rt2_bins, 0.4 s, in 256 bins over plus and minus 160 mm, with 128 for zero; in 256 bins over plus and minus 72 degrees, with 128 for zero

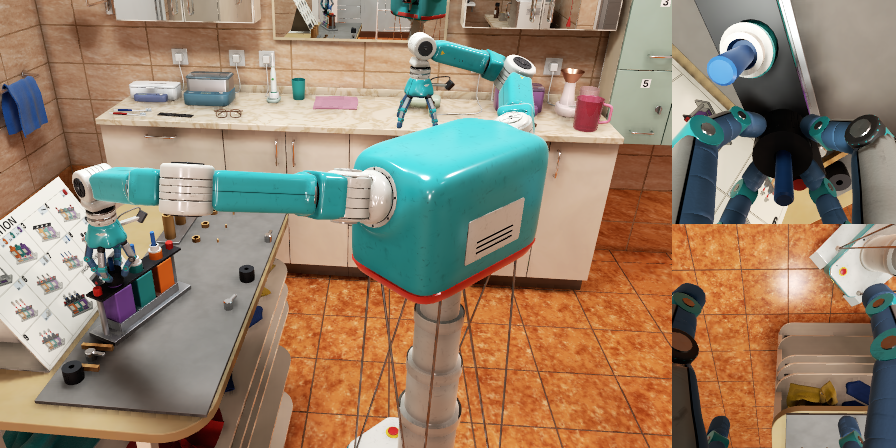R 391 -299 319, 0 0 -100, 0 100 0, 126, tips 0 -73 123, 72 0 123, 0 72 123, -72 0 123. L 406 644 160, 0 1 -100, -64 -77 0, 36, tips 0 24 123, 25 0 123, 0 -25 123, -24 0 123. Base. Camera -766 980 868, 68 -57 -47, -64 -77 0

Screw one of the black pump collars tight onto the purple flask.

0 128 128 128 128 128 128 0 128 128 128 128 128 128 128 128 128 128 128 128 128 128 128 128 128 128 163 128 132 128 132 128 128 128 124 128 124 128 128 128 128 128
